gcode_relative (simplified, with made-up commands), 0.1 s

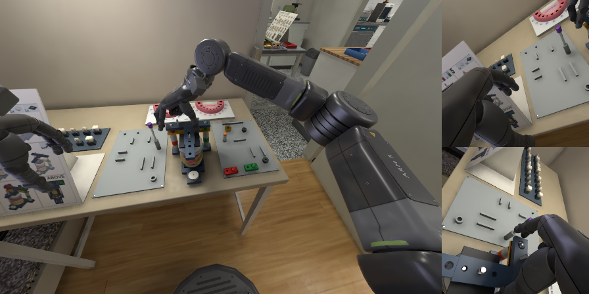R 549 28 952, -3 1 -100, 27 96 0, 96, tips 15 -10 123, 24 104 125, 6 104 125, -10 41 66, -21 39 59. L 394 248 1013, 1 0 -100, -99 -17 -1, 74, tips 15 -2 124, 24 -91 126, 7 -92 125, -10 -40 66, -21 -39 59. Base. Camera 173 -16 1247, 67 -16 -72, -20 -98 4

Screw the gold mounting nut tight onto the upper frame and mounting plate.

T1 G91 G1 X0.0 Y0.1 Z4.9
T2 G91 G1 X0.0 Y0.0 Z0.0 A0.0 B0.0 C0.0 S74.7
